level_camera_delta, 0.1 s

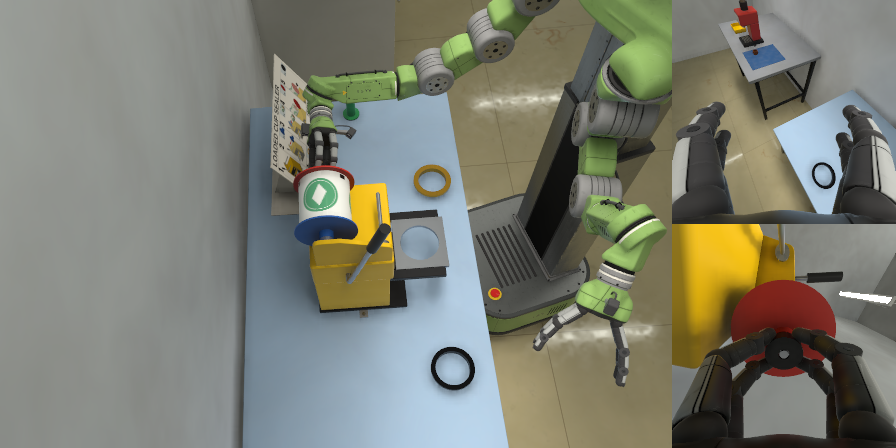R -120 1278 856, 5 0 -100, 30 -95 2, 17, tips 19 -16 145, 18 17 146, -18 18 146, -18 -18 146. L 364 1136 328, -36 59 -72, -89 0 45, 126, tips 18 74 147, 18 -74 147, -18 -74 147, -18 74 147. Base. Camera 1667, -6 87 48, 100 7 0

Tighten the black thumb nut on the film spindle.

R500501501503500445485t499515493i500476489m500475488r500525488 L499500500m500500500 B500500500
